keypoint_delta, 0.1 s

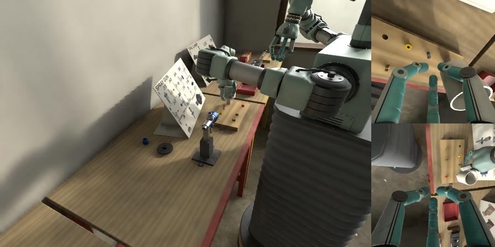R 412 323 976, -25 96 -12, -50 -3 87, 16, tips 0 -16 146, 14 8 147, -14 8 146. L 191 539 1027, 8 99 13, -47 -8 88, 22, tips 0 19 147, 16 -10 146, -16 -9 147. Base. Camera 644, -3 57 82, 100 6 0

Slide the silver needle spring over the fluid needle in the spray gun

R499500500499500503503500495i500500500m500500500 L493522498501500503501501493i500500500m500500500 B500500500
